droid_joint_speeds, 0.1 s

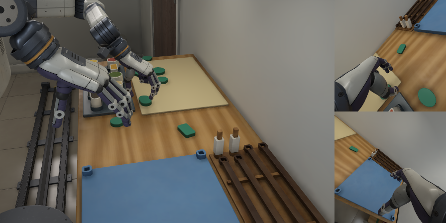R joints 54 116 -37 131 -81 61 -154, 371 -414 273, 0 0 -100, 100 0 0, 96, tips 15 -12 123, 21 106 124, 4 106 125, -13 107 122, -28 104 102. L joints 81 30 -91 114 46 -74 71, 517 16 83, 0 0 -100, -95 32 0, 51, tips 15 -14 124, 24 -79 125, 6 -79 126, -10 -40 66, -22 -39 60. Torso joints 618. Base. Camera 397 -931 582, 18 84 -51, 98 -21 -1

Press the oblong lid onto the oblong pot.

[0.00, 0.00, 0.00, 0.00, 0.00, 0.00, 0.00, 0.00, 0.000, 0.000, 0.000, 0.000, 0.000, 0.000, 0.000, 0.000, 0.000, 0.000, 0.000, 0.000, 0.000, 0.000, 0.000, -0.02, -0.73, 0.10, -0.86, -0.08, -0.40, 0.44, 0.47, 0.000, 0.000, 0.000, 0.000, 0.000, 0.000, 0.000, 0.000, 0.000, 0.000, 0.000, 0.000, 0.000, 0.000, 0.000, 0.000, 0.000, 0.000, 0.00]
